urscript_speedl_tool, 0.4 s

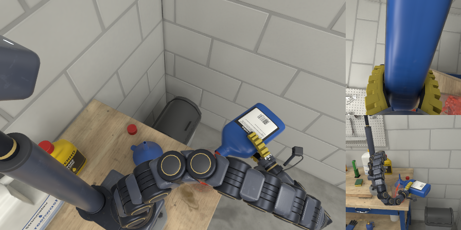R 230 643 282, -54 0 84, 2 100 1, 53. Camera 833, 0 86 51, 100 0 0

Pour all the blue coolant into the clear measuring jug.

speedl(in_tool([0.000, -0.003, 0.000, -0.01, 0.00, -0.04]), a=5)
rq_move(131)
